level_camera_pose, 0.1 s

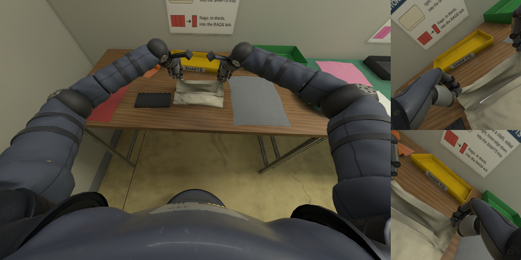R 126 424 565, -9 99 7, 0 -7 100, 0, tips 17 51 120, 23 55 126, 4 53 125, -12 49 121, -28 51 109. L -83 420 576, 9 99 6, -12 7 -99, 0, tips 15 -52 119, 24 -52 124, 5 -53 124, -13 -50 122, -28 -52 109. Base. Head 3 58. Camera 1352, 0 85 53, 100 0 0
R532606391491599507500493600000t500500500i500500500m500500500r500500500l500500500 L479605394509599506488507401000t500500500i500500500m500500500r500500500l500500500 B500500500 E500500

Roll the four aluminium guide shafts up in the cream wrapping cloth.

R532604389492599507500493600001t502518490i498482492m501493496 L479603392509599505488506401000t504485492i496514494m500506497l500499500
